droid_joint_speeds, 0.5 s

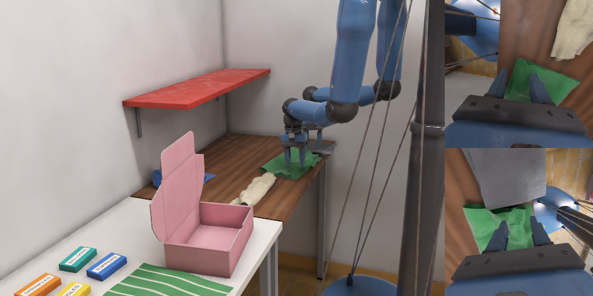R joints 8 -9 96 -1 -90 -104, 363 -258 67, -5 -1 -100, -99 -11 5, 47. L joints -40 3 83 2 -88 -45, 352 -19 62, -5 0 -100, 99 11 -5, 47. Torso joints 841. Base. Camera -228 1458 642, 50 -81 -31, -86 -51 -5

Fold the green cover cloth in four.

[-0.02, -0.04, 0.08, 0.03, 0.00, 0.29, 0.45, 0.02, 0.05, -0.02, 0.00, -0.04, -0.29, 0.47, 0.000, 0.000, -0.001, 0.000]
